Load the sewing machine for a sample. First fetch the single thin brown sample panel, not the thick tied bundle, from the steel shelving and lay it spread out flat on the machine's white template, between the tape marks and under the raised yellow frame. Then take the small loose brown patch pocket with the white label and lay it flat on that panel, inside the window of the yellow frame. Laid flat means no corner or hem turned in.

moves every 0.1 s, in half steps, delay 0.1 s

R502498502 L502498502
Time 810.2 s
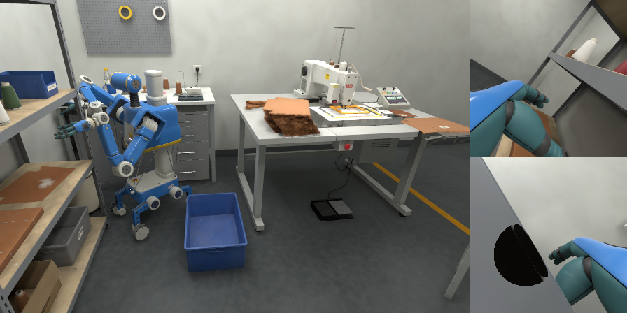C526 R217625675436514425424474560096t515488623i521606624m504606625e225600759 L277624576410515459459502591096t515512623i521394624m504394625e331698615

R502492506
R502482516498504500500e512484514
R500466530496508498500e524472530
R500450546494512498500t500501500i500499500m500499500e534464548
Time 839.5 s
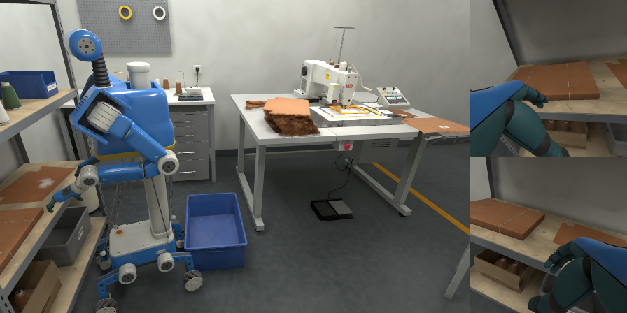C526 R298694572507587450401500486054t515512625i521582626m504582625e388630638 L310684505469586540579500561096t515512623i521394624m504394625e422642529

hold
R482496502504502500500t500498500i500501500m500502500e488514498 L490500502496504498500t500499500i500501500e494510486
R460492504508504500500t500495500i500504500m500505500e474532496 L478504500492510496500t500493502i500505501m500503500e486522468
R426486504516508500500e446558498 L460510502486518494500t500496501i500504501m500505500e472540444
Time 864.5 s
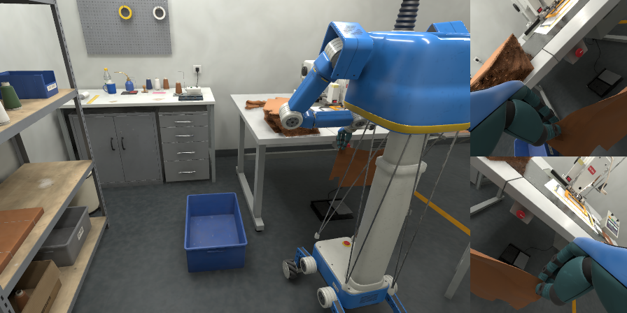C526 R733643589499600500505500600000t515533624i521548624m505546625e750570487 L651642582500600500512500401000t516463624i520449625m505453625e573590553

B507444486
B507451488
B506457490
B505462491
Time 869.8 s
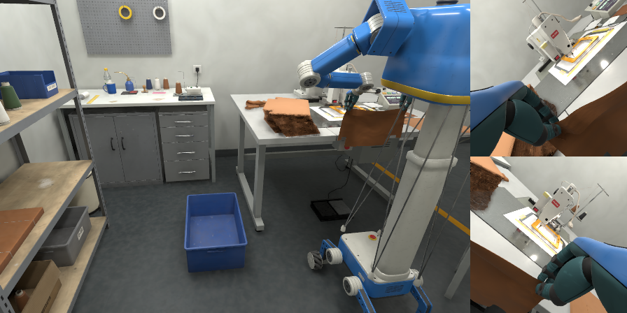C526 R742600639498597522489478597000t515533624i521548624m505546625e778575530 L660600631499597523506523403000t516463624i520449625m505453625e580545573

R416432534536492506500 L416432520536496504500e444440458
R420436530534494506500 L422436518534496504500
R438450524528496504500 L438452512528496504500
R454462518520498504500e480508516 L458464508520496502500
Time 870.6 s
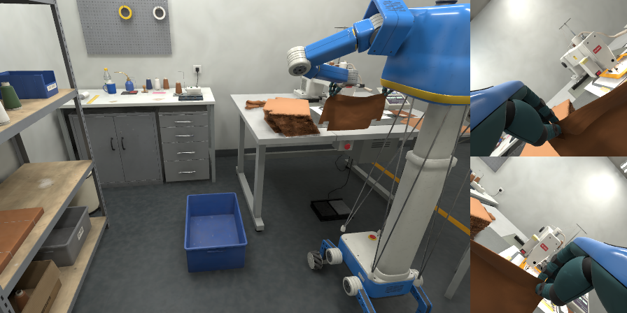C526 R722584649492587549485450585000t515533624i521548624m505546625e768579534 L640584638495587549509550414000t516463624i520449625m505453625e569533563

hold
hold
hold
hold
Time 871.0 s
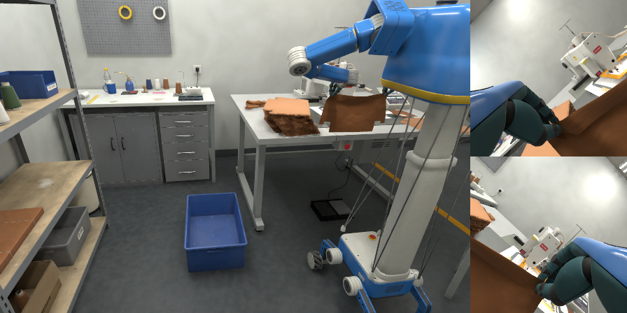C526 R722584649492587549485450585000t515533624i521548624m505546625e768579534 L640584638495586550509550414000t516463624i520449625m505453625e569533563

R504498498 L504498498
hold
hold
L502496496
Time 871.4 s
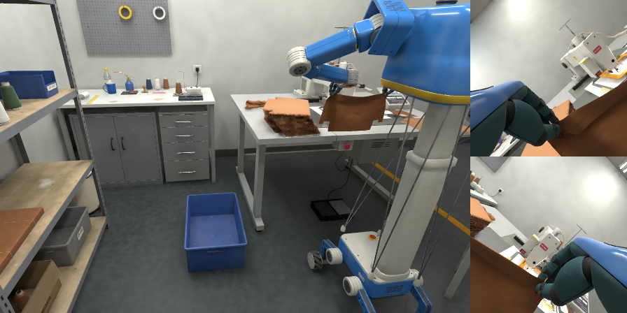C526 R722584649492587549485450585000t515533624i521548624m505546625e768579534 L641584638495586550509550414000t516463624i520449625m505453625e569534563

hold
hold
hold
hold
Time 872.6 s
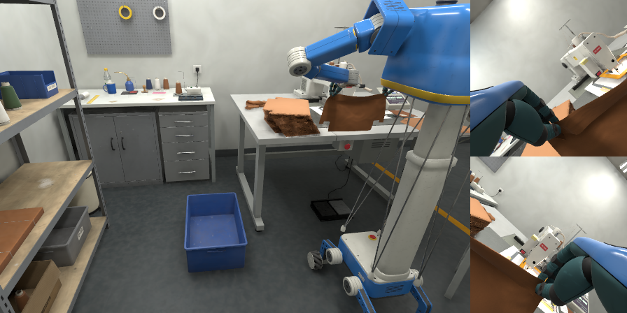C526 R722584649492587549485450585000t515533624i521548624m505546625e768579534 L641584638495586550509550414000t516463624i520449625m505453625e569534563

B511490500
B519482501
B527476501
B535469501
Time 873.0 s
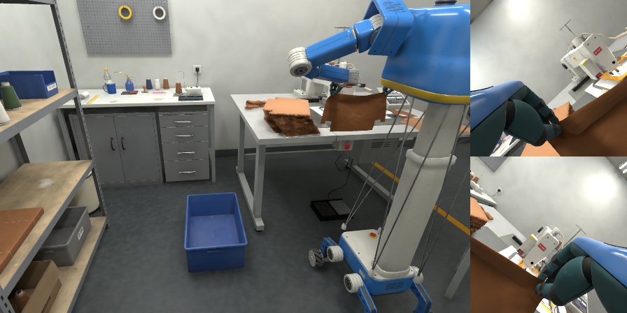C526 R726583656492586550485450585000t515533624i521548624m505546625e774579543 L645584644495586551509551414000t516463624i520449625m505453625e575534571

B541464501
B545459502
B549456502
B551455501
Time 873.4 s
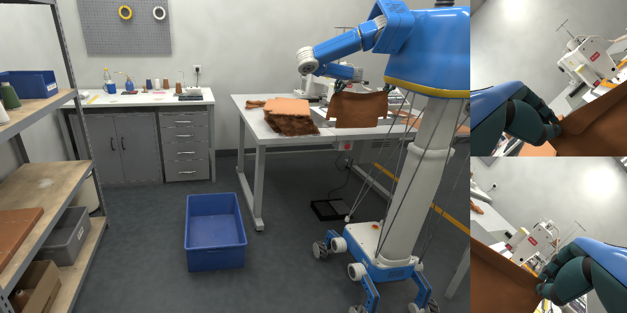C526 R741584678491587549485450585000t515533624i521548624m505546625e788579564 L660584666494586550509550414000t516463624i520449625m505453625e589534592

B551455501
B549457501
B547458502
B542462501
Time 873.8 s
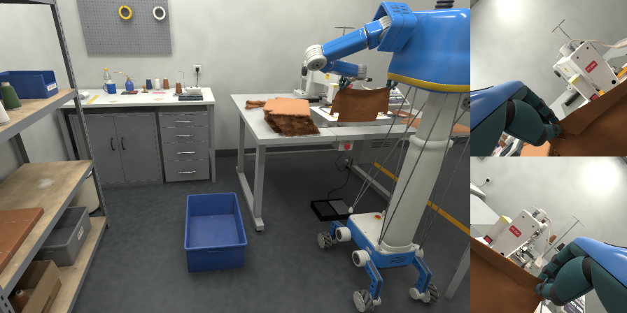C526 R756584703491587549484450585000t515533624i521548624m505546625e803579588 L675584690494587550509550414000t516463624i520449625m505453625e604534614

B537466501
B530473501
B524479501
L494496492500500498500 B515487500
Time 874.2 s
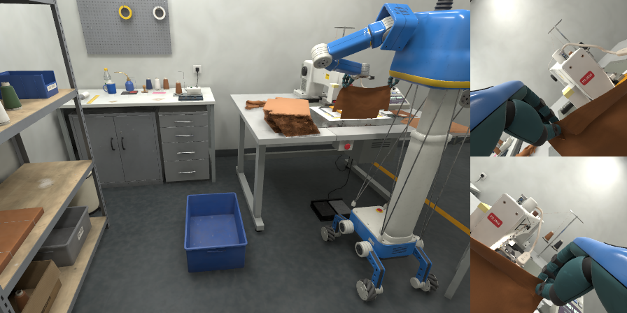C526 R767584718490587549484450585000t515533624i521548624m505546625e813579603 L686584706494587550510550414000t516463624i520449625m505453625e614534629

hold
hold
hold
hold
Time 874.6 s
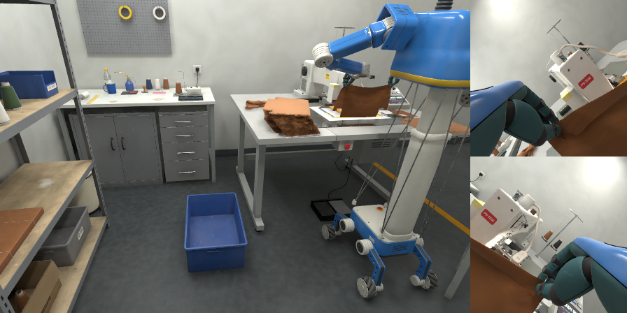C526 R767584719491587549484450585000t515533624i521548624m505546625e813579605 L685584706494587550510550414000t516463624i520449625m505453625e615533631

hold
hold
hold
hold
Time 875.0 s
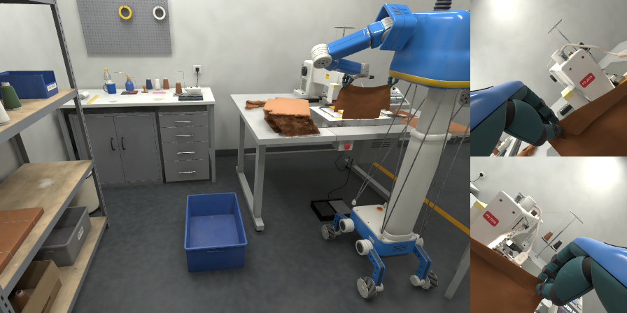C526 R767584719491587549484450585000t515533624i521548624m505546625e814579605 L685584707495587550510550414000t516463624i520449625m505453625e615534631

hold
hold
hold
hold
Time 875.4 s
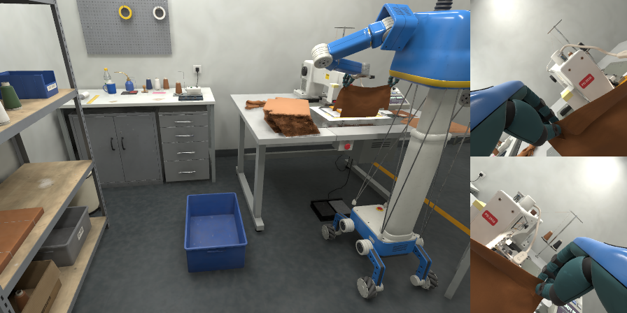C526 R767584719491587549484450585000t515533624i521548624m505546625e814579605 L686584706494587550510550414000t516463624i520449625m505453625e615534631

hold
hold
hold
hold
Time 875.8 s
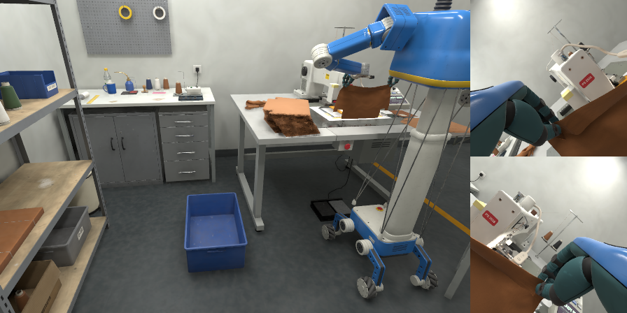C526 R767584719491587549484450585000t515533624i521548624m505546625e814579605 L685584707495587550510550414000t516463624i520449625m505453625e615534631

R504498500 L504498500
R506498504 L506498504
R510500510 L510500510
R514502516 L514500516
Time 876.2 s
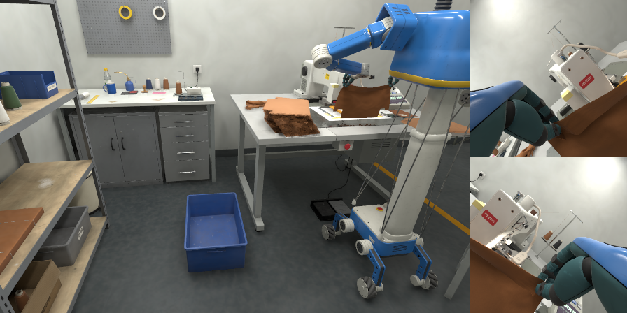C526 R767584720491587549484450585000t515533624i521548624m505546625e815579606 L686584708495587550510550414000t516463624i520449625m505453625e616534632

R518502520 L518502520
R520502522 L520502522
R522504524 L522504524
R522504526 L522504524
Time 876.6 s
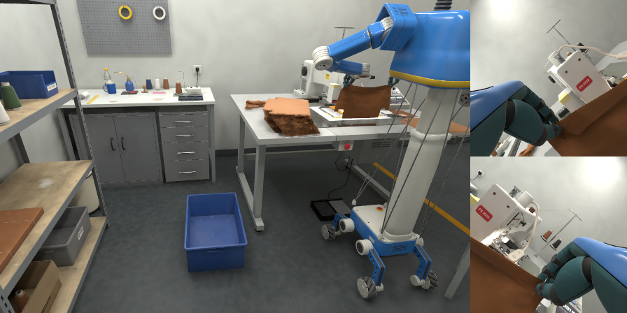C526 R771585724491587549484450585000t515533624i521548624m505546625e817579610 L689585712494587550510550414000t516463624i520449625m505453625e619537636

R522504528 L522504526
R522504526 L522502526
R522502526 L522502526
R520502524 L520502524e520510528
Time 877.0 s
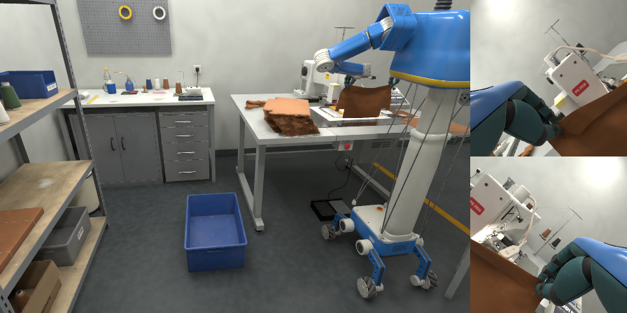C526 R775586730491587549484450585000t515533624i521548624m505546625e821578614 L694586717494587550510550414000t516463624i520449625m505453625e623541640

R518502520502498500500 L518504520e518508524
R514500516 L516502516e516508520
R512500512 L510500510e512504514
R508500508500500500500 L508498506
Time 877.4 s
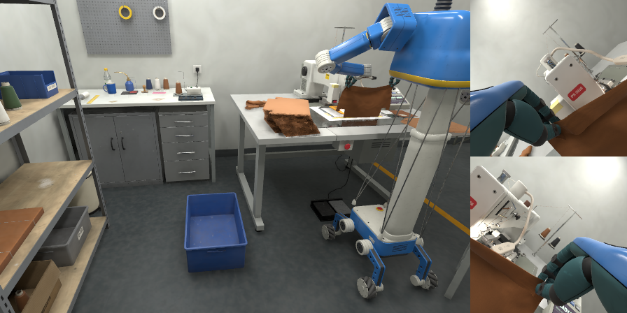C526 R778587734490586549483450585000t515533624i521548624m505546625e823578617 L697587721494587550510550414000t516463624i520449625m505453625e625542644

L504498502
hold
hold
hold
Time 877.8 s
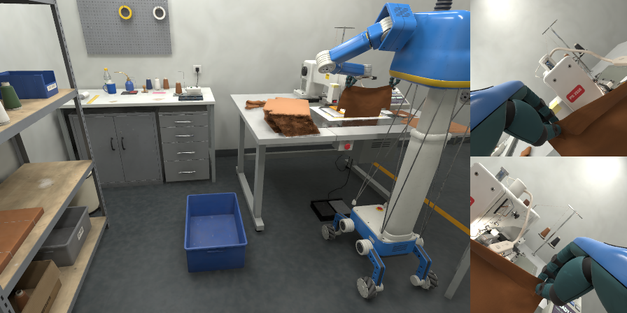C526 R778587735491586549483450585000t515533624i521548624m505546625e824578618 L697587722494587550510550414000t516463624i520449625m505453625e626542645

hold
hold
hold
hold
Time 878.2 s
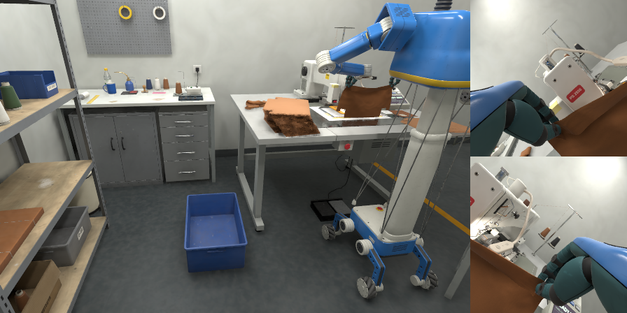C526 R778587735491586549483450585000t515533624i521548624m505546625e824578618 L697587722494587550510550414000t516463624i520449625m505453625e626542645

hold
hold
R508508456 L508508456
R514520416 L514522416500498500500
R520532386494500498500 L520532386496498500500e500534452
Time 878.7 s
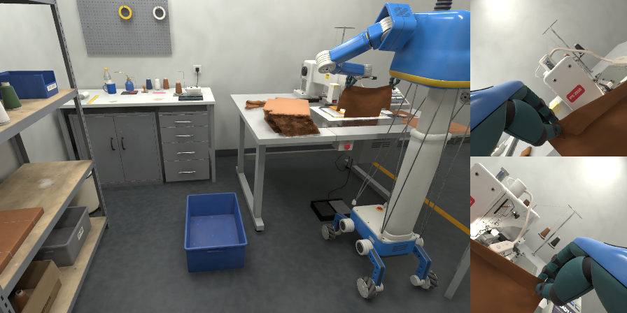C526 R779589731491587549483450585000t515533624i521548624m505546625e824577610 L698589718494587549510550414000t516463624i520449625m505453625e626545641

R519534382490500498500 L519534382490500498500e502528456
R520540386484500496500 L520540388484500498500e502524458
R518548394480500496500 L518550394480500498500e504526456
R518556400476500496500 L518556400476500498500e506526458
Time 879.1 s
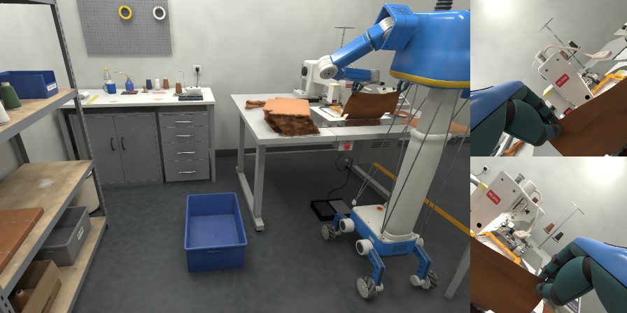C526 R783596708492590542483457589000t515533624i521548624m505546625e826569589 L701596695495590543511543411000t516463624i520449625m505453625e626550632

R518562400472500494500 L518560400470500496500e506526460
R518564404468500494500 L518564404466500496500e508522464
R516568408464500492500 L518570406464500494500e510520468
R514576418466500492500 L516574418466500494500e510518474
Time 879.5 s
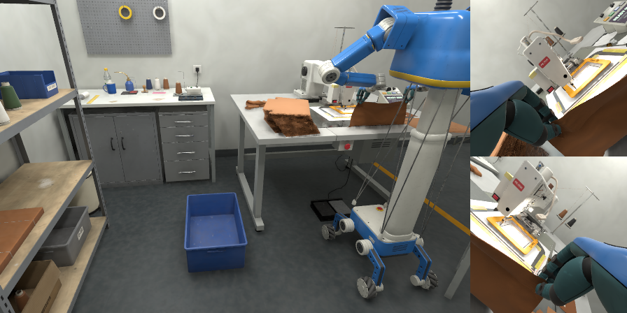C526 R785609689495597525482475595000t515533624i521548624m505546625e828562578 L704609676497597524512524404000t516463624i520449625m505453625e627555625

R514582428468500494500 L514582428470500496500e512520476
R512590436474500496500 L512588438474500498500e516522478
R510592446480500496500 L510594444480500498500e518524478
R508592454488500498500 L508592454488500498500e520524480
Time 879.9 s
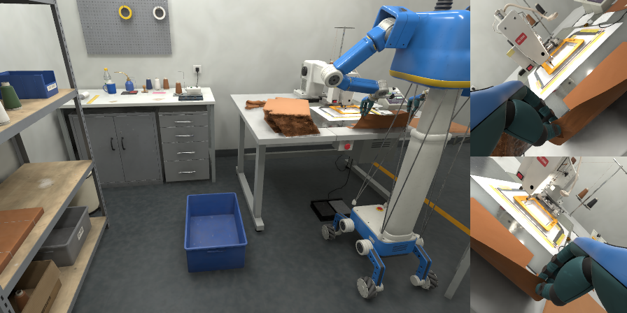C526 R788626674499600505481495598000t515533624i521548624m505546625e828559575 L707626661499600505512505401000t516463624i520449625m505453625e630559620

R506590460492500498500 L506588462492500498500
R504578470 L506576472
R504564482 L504564480
R502540492 L502542490
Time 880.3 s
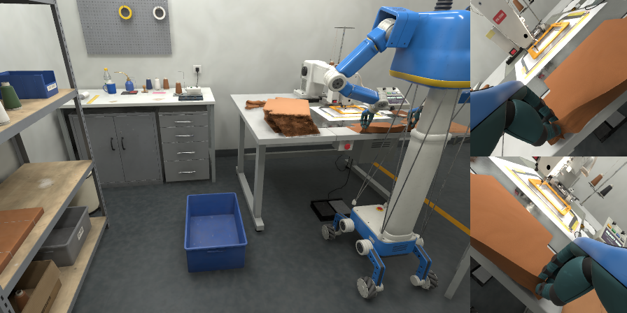C526 R789643667500600500481500598000t515533624i521548624m505546625e825561574 L708643654500600500512500401000t516463624i520449625m505453625e634564616

R502522496 L500524496
R500508498
L500502498
hold
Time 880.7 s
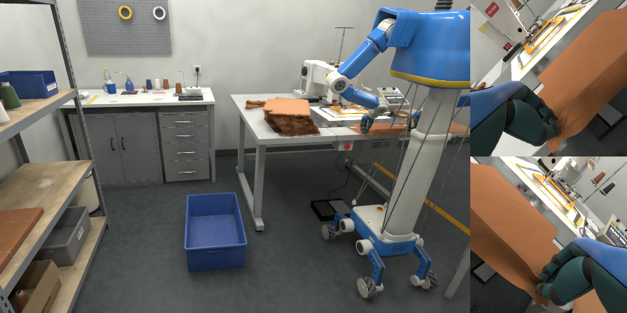C526 R789647666500600500481500598000t515533624i521548624m505546625e824561575 L708647653500600500512500401000t516462624i520449625m505453625e635564616

hold
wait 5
Rt501508497i499500499m499502499 Lt500492497i500503498m500498499
Rt500493500i500517502m498519502 Lt499509500i501486501m499481502
Rt500481501i500530502m499530502 Lt499523501i501471501m499470501
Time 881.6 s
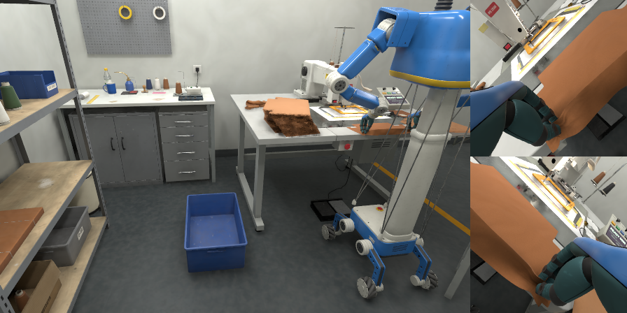C526 R789647666500600500481500598001t515535623i521552624m504550625e824561575 L708647653500600500512500401000t516462623i520447625m504449625e635565616

Rt500476501i500526501m500533501 Lt499527501i501475501m500468501
Rt500480501i500524500m501526499 Lt500525501i500473499m500474499
Rt500491500i500516499m501519498 Lt500511500i500481498m501482498
Rt500498500i500508499m501513498 Lt500503500i500486498m500489498
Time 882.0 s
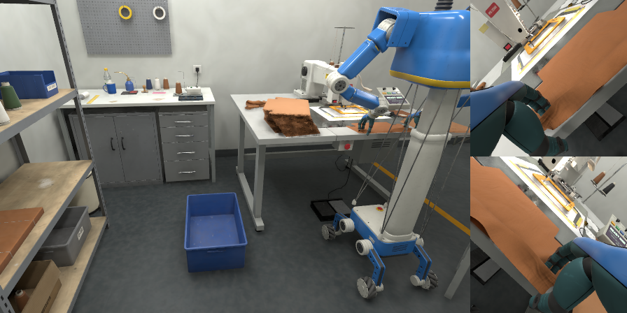C526 R789647666500600501481499598057t515511624i521582625m505584625e824561575 L708647653500600501512501401059t515490625i521416625m504416625e635565615

Ri500504500m500505499 Lt500499500
Ri500501500m499496501 Lt500498500i500499500m500498500
Ri500500501m499493502 Li500506501m500501501
Ri500498500m500494501 Li500508501m500502501
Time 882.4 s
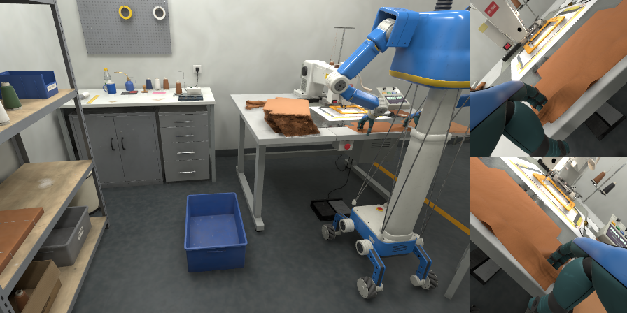C526 R789647666500600501481499598059t515512624i521586625m504586625e824561575 L708647653500600500512500401063t515488624i521411624m504411624e635565616

Ri500497500m500496501 Li500508501m500504501
Ri500497500m500497500 Li500506501m500504501
L500500500i500505501m500504501
Rm500498500 Lm500503501
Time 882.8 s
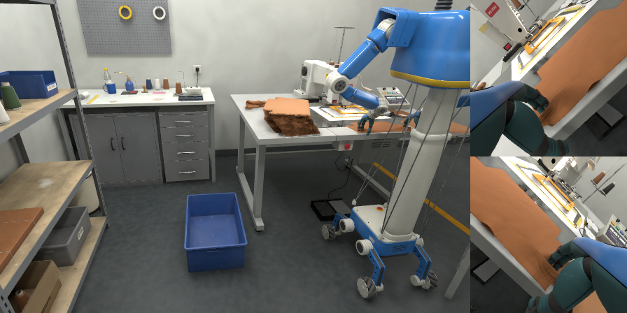C526 R789647666500600501481499598055t515512624i521583625m504582625e824561575 L708647654500600501512501401056t515488624i521418626m504417625e635565616

Ri500499500m500498501 Li500504500m500503501
hold
Rm500499501 Lm500502500
Li500501500
Li501500500
Rm500501500 Li500499500m499501500
R502498498 L500498498
R502488498 L500488498i500498500m499500500e494494508
R500472500 L500472500
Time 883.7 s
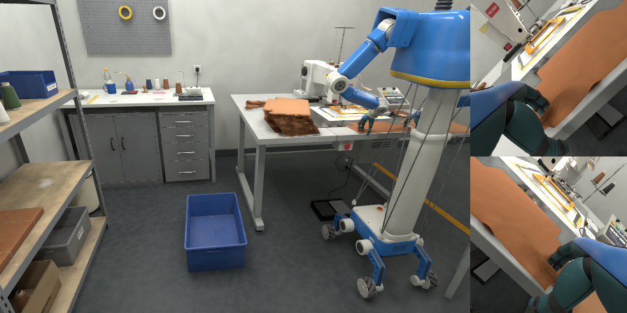C526 R789646666500600500481500598055t515512624i521582625m504581625e824561574 L708647653500600500512500401053t515488625i521420626m503419625e635564616

R500450504 L500450504500500496500m500499500
R498444514500500502500t500501500i500499500 L496444512502500488500t500499500i500501500m501500500
R498454532500500504500t500506500i500496500m500498500 L488456528506498472500t500494500i500504500m501502500
R496472546498502506500t500505500i500495500m500495500 L482474544508496458500t500495500i500505500m501505500e448448498
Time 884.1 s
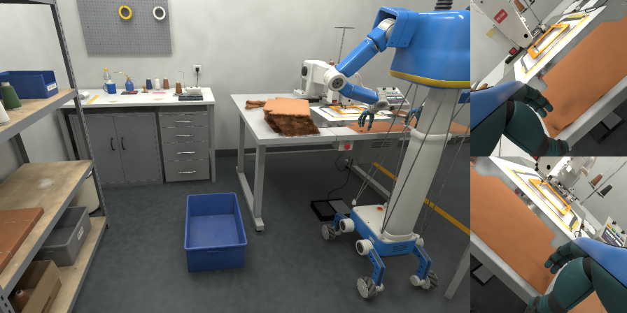C526 R789637669499600500481500598053t515513624i521581625m504581625e827560575 L707638656508600502513501401052t515487625i521420626m504419625e629559616

R494486554498502508500t500505500i500495500m500495500 L480486552510494450500t500495500i500505500m500505500e450448496
R494492556498502508500t500504500i500495500m500495500 L480492554510496448500t500496500i500505500m500505500
R494492556500502508500t500504500i500495500m500495500 L480496552510496448500t500496500i500506500m500505500
R496492554500502506500t500510500i500493500m500495500 L480496550510496450500t500491500i500506500m500505500
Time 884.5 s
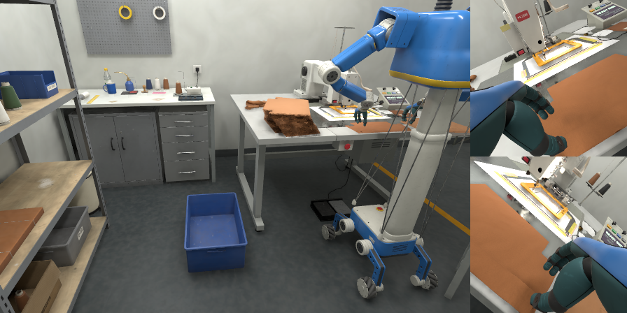C526 R788636679494600499483500598041t515519624i521574625m504575625e830565584 L705636667541591508516502401040t515481625i521427626m504426625e621550614

R496492552500502506500t500504500i500495500m500495500 L482496548510496450500t500496500i500506500m500505500
R496492550498502508500t500510500i500491500m500493500 L484496544508496450500t500490500i500506500m500507500
R498492544t500502500i500498500m500498500 L488496540508498456500t500496500i500506500m500505500e532536420
R498494540500500506500i500498500m500498500 L492496538508498462500t500495500i500505500m500505500e564560394
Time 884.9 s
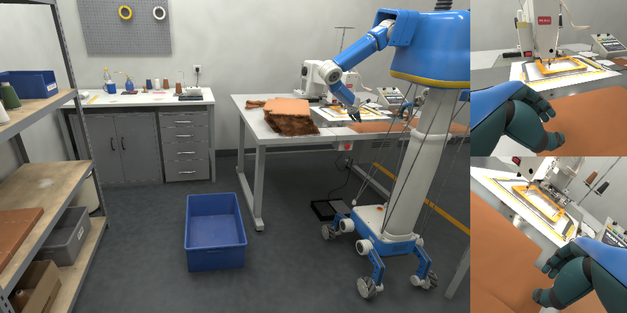C526 R787634689489599498484500599025t515527625i521566625m504568625e832569593 L703634676568573514519501402024t515472625i521434626m504433625e623552604

R498494534500500506500t500504500i500495500m500495500 L490500532506496468500t500495500i500505500m500505500
R498494528i500495500m500495500 L488500524504496474500m500505500
R500494518500502502500t500505500i500495500m500495500 L490498514504496482500t500495499i500504499m500501500
R502498508t500503499m500499499 L496496508504498490500t500499500i500501500m499500500e540522474
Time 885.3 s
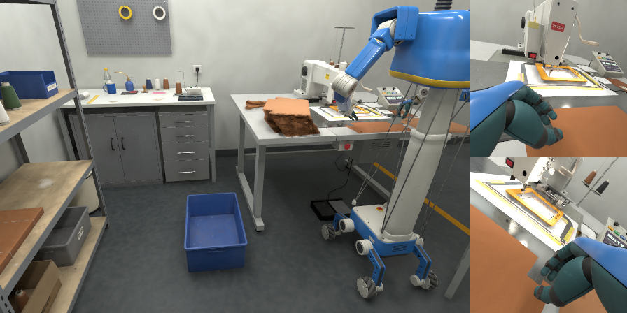C526 R786634695487599498484500599017t515531625i521562625m504564625e833570599 L701634682579559517521500402014t515468625i521439625m504438625e639564586

Rt500508498i500495499m500497499 Lm500501500e512506496
Rt500502499i500498499m500499499
Rt500506499i500496499m500497500
Rt501509497i500494498m500497499
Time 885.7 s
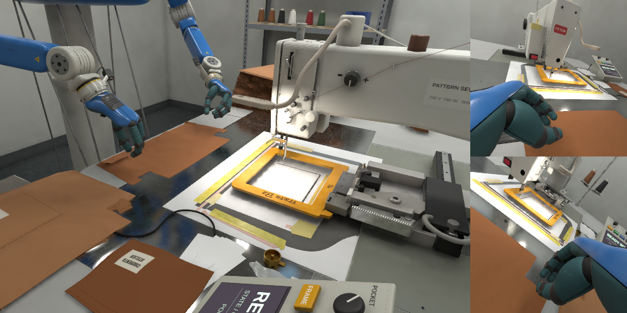C527 R441581416507599512587500451010t515535623i521559624m504562624e336518440 L483582491464557426410500544014t515468625i521439626m504438625e444513599

Rm500497499
Rt499494502i500505501m500501501
Ri500507502 L499496498
Rt499491503
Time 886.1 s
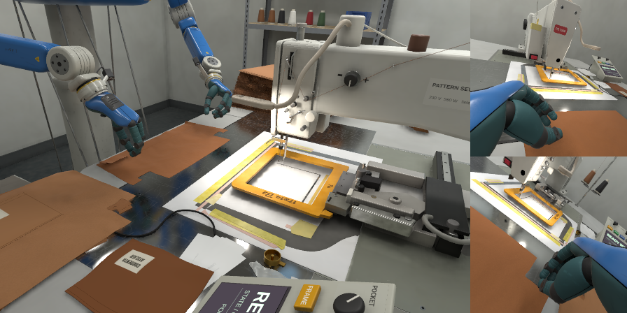C527 R441581416507599512587500451009t515536624i521559625m504561625e336518440 L483581491464557426410500544014t515468625i521439626m504439625e445513599

hold
hold
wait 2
Re497504490 Le508502507
L498496501
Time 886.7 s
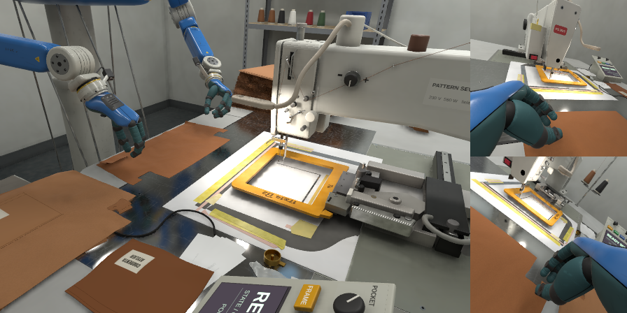C527 R441581416507599512587500451014t515533625i521561625m504561625e336518439 L483581491464557426410501544014t515468625i521439626m504439625e445513599

R500496500e497516492 Le521504514
Re495522497 Le526504517
Re495528497 Le535506521
Re493528495 L500496500e539502520
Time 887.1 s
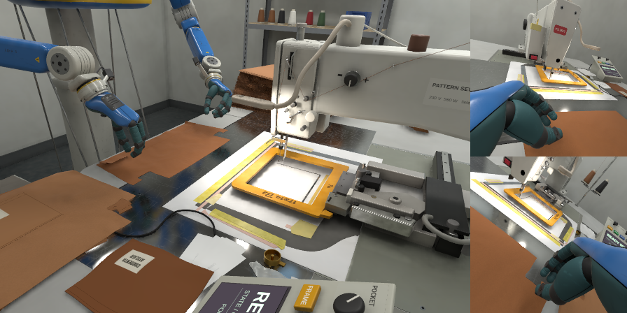C527 R441581416507599512587500451014t515533625i521561625m504561625e335522438 L483581491464557426410500544014t515468625i521439626m504439625e450513603

Re495530494 Le543502519
Re495534494 Le546502520
Re496526495 Le534502514
Re498514497 Le516504508
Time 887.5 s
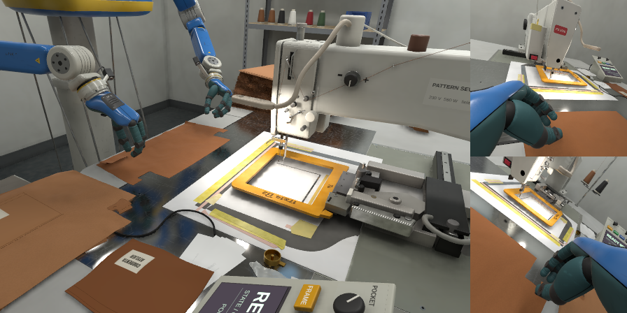C527 R441581416507599512587500451014t515533625i521561625m504561625e335524438 L483581491464557426410500544014t515468625i521439626m504439625e453513604

Re495532494 Le541502516
Re495542491 Le556502519
Re495542491 Le555500518
Re497542490 Le547502514
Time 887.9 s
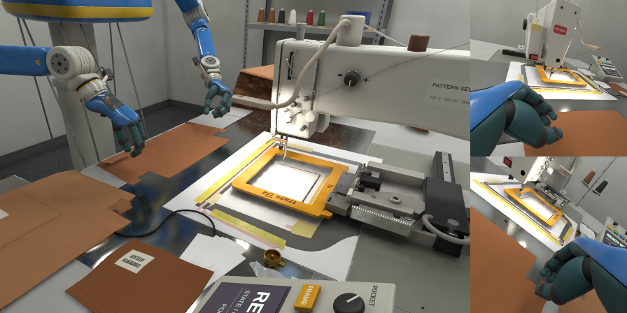C527 R441581416507599512587500451014t515533625i521561625m504561625e334531436 L483581491464557426410501544014t515468625i521439626m504439625e462514607

Re498542488 Le543504512
Re498542488 Le539504510
Re501542489 Le536504510
Re501542489 Le532506508
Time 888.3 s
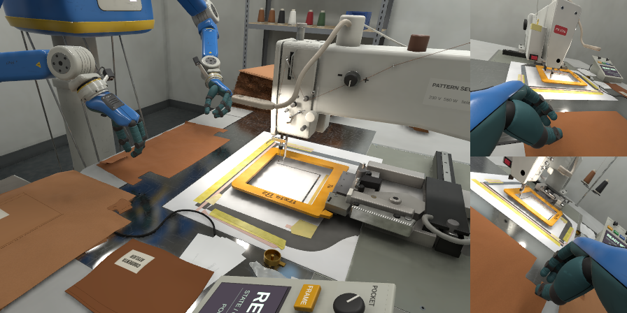C527 R441581416507599512587500451014t515533625i521561625m504561625e334539434 L483581491464557426410501544014t515468625i521439626m504439625e470515609

Re503542488 Le529506508
Re504542486 Le526508507
Re504544486 Le525508506
Re506544485 Le522508505
